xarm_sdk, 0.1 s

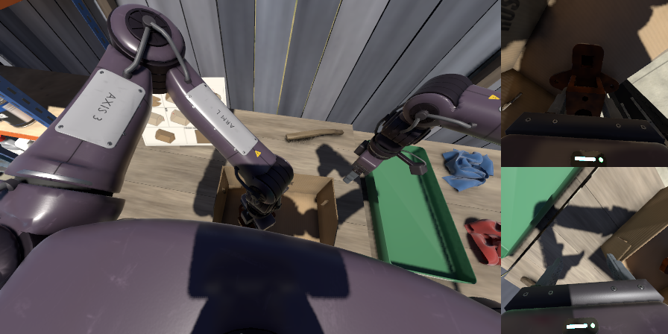R 447 -282 189, 1 -1 -100, -78 62 -2, 84. L 245 26 104, -8 9 -99, -74 -67 0, 56. Base. Camera 123 11 679, 49 10 -87, 19 -98 0
right.set_servo_cartesian([446.8, -281.6, 189.0, -179.0, -0.3, -128.3])
right.set_gripper_position(649)
left.set_servo_cartesian([244.9, 26.0, 104.4, 179.8, 7.0, -47.7])
left.set_gripper_position(433)
base.move(0.0, 0.0, 0.0)

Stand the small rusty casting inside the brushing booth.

right.set_servo_cartesian([446.3, -281.7, 189.3, -179.0, -0.3, -128.3])
left.set_servo_cartesian([244.7, 26.8, 111.9, 179.9, 6.9, -47.7])
left.set_gripper_position(355)
base.move(0.0, 0.2, 0.0)
